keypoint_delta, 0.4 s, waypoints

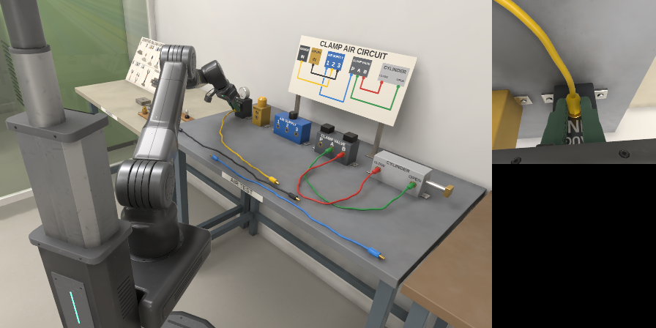R -24 553 1535, 42 82 38, -67 0 74, 14. Base. Camera 603, 2 48 88, 100 -4 0

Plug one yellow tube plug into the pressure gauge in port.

R500502498510499492491499512 B500500500
